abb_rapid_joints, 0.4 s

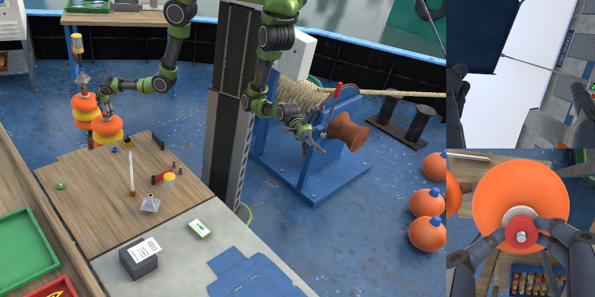R joints 84 6 71 -21 -41 -149, 100 -687 874, -2 1 -100, 25 97 1, 33, tips 0 -26 145, 12 25 146, -12 24 146. L joints 44 -20 141 1 -35 -1, 403 523 1431, 59 55 58, 43 40 -81, 126, tips 0 75 145, 12 -74 147, -12 -74 147. Torso joints 838. Base. Camera 1544 608 2178, -73 -28 -63, -42 90 10
T_ROB_R: MoveAbsJ [84.1,6.0,71.0,-21.1,-41.5,-148.6], vmax, fine, tool0;
T_ROB_R: g_MoveTo 32.5;
T_ROB_R: Set_thumb [0.0,-25.5,145.3];
T_ROB_R: Set_index [11.5,24.6,146.3];
T_ROB_R: Set_middle [-11.5,23.6,146.3];
T_ROB_L: MoveAbsJ [43.5,-20.3,140.9,0.7,-34.8,-0.7], vmax, fine, tool0;
T_ROB_L: g_MoveTo 126.1;
T_ROB_L: Set_thumb [0.0,75.2,145.4];
T_ROB_L: Set_index [11.5,-74.1,146.5];
T_ROB_L: Set_middle [-11.5,-74.1,146.5];
Set_torso [838.2];
Set_base [0.0,0.0,0.0];

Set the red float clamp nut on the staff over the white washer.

T_ROB_R: MoveAbsJ [83.9,6.6,69.6,-21.5,-40.9,-148.1], vmax, fine, tool0;
T_ROB_R: g_MoveTo 17.6;
T_ROB_R: Set_thumb [0.0,-11.6,141.5];
T_ROB_R: Set_index [11.5,11.4,142.6];
T_ROB_R: Set_middle [-11.5,12.3,143.1];
T_ROB_L: MoveAbsJ [43.4,-20.3,141.1,0.5,-34.9,-0.4], vmax, fine, tool0;
Set_base [-0.2,0.0,0.0];
